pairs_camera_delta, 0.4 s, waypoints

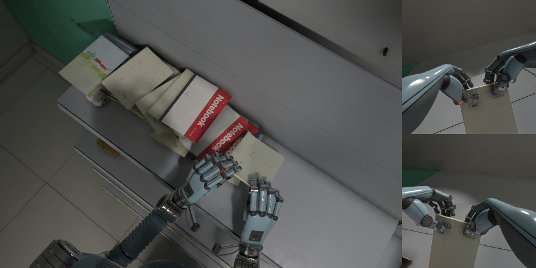R 147 141 1017, 4 -83 56, 18 -54 -82, 2, tips 17 79 126, 25 99 127, 7 96 127, -11 93 122, -28 96 106. L 87 104 1027, 89 -37 27, -9 43 90, 37, tips 16 -65 128, 25 -122 128, 7 -117 128, -11 -120 123, -28 -120 107. Camera 1192, 0 -39 -92

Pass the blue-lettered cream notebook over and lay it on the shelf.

R: position x=+1 y=+2 z=+1 rotation rx=+0.2 ry=+0.5 rz=+0.2 grip=-2 thumb thumb_x=+1 thumb_y=+12 thumb_z=-5 index index_x=-1 index_y=-10 index_z=-3 middle middle_x=+0 middle_y=-5 middle_z=-2 ring ring_x=+0 ring_y=-1 ring_z=+0 little little_x=+0 little_y=+0 little_z=+0 | L: position x=-16 y=+2 z=-1 rotation rx=+0.3 ry=+0.7 rz=+0.1 grip=+43 thumb thumb_x=+0 thumb_y=+26 thumb_z=-1 index index_x=-1 index_y=-16 index_z=-1 middle middle_x=+0 middle_y=-20 middle_z=+0 ring ring_x=+0 ring_y=-18 ring_z=-1 little little_x=+0 little_y=-21 little_z=-1
